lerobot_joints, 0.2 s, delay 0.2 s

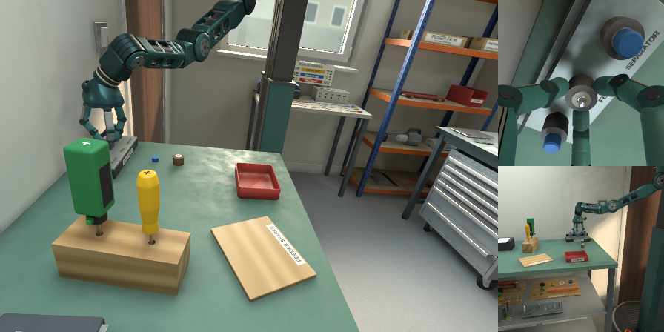R joints -60 55 40 -35 -74 -117, 434 487 69, 0 0 -100, -100 0 0, 29, tips 0 -22 152, 20 12 152, -19 11 152. Torso joints 690. Base. Camera 150 1226 393, -14 -88 -45, -99 9 13
{"j1.pos": -59.8, "j2.pos": 54.6, "j3.pos": 39.6, "j4.pos": -35.2, "j5.pos": -74.1, "j6.pos": -116.5, "grip.pos": 20, "thumb_x.pos": 0.0, "thumb_y.pos": -22.5, "thumb_z.pos": 152.0, "index_x.pos": 20.3, "index_y.pos": 11.7, "index_z.pos": 152.3, "middle_x.pos": -19.5, "middle_y.pos": 11.2, "middle_z.pos": 152.4, "t1.pos": 690.4, "forward.pos": 0.0, "left.pos": 0.0, "turn_left.pos": 0.0}

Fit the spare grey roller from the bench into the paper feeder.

{"j1.pos": -59.9, "j2.pos": 54.0, "j3.pos": 42.1, "j4.pos": -34.9, "j5.pos": -75.8, "j6.pos": -117.7, "grip.pos": 33, "thumb_x.pos": 0.0, "thumb_y.pos": -34.8, "thumb_z.pos": 152.0, "index_x.pos": 30.4, "index_y.pos": 17.3, "index_z.pos": 152.3, "middle_x.pos": -30.6, "middle_y.pos": 17.9, "middle_z.pos": 152.3, "t1.pos": 690.4, "forward.pos": 0.0, "left.pos": 0.0, "turn_left.pos": 0.0}
